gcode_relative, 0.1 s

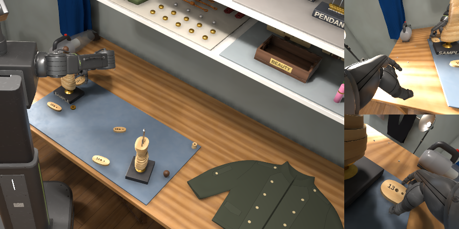R 527 -273 22, -19 16 -97, 64 77 0, 45, tips 13 0 105, 13 78 106, 6 36 62, -8 34 55, -18 33 50. L 345 120 109, -10 -48 -87, -98 20 0, 39, tips 12 -4 104, 12 -74 106, 5 -37 63, -8 -34 55, -18 -33 50. Base. Camera -1345 -420 1596, 70 -16 -70, -11 -99 11

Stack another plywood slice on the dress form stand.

T1 G91 G1 X0.0 Y0.0 Z0.0 A0.0 B0.0 C0.0 S44.1
T2 G91 G1 X0.0 Y0.0 Z0.0 A0.0 B0.0 C0.0 S38.8
